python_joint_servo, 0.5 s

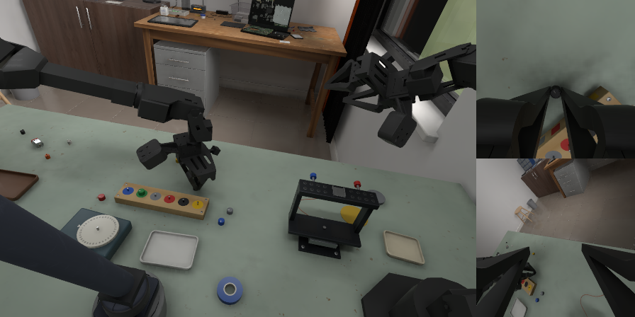R joints 14 -24 126 -129 -40 -30, 385 -284 250, 52 65 -55, 41 -76 -50, 66. L joints 65 42 66 0 72 -166, 287 -10 14, 1 0 -100, -78 -63 -1, 13. Camera -152 -152 467, 78 8 -62, 17 -98 9
right.servo_j([0.243, -0.423, 2.205, -2.245, -0.698, -0.518])
right.gripper.move(0.066)
left.servo_j([1.131, 0.737, 1.147, -0.007, 1.257, -2.903])
left.gripper.move(0.013)

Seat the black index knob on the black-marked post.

left.servo_j([1.131, 0.711, 1.108, -0.007, 1.320, -2.844])
left.gripper.move(0.008)
